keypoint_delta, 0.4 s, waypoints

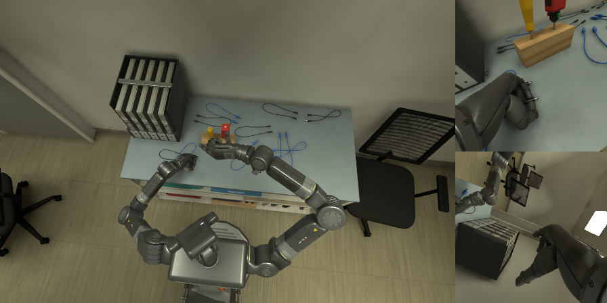R -49 895 391, -43 37 83, -89 0 -46, 72, tips 15 -12 123, 16 106 124, 6 44 74, -10 40 66, -22 39 60. L -184 1360 433, 41 91 -10, -23 0 -97, 0, tips 18 -35 105, 19 -56 107, 6 -43 73, -10 -40 65, -21 -39 58. Base. Camera 1354, 1 93 36, 100 -1 0

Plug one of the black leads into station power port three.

R500500500495500498503500502t500500500i500500500m500500500r499500500l500500500 L501473501502499494504499502t500490497i501510496m500500496r500500496l502500496 B500500500
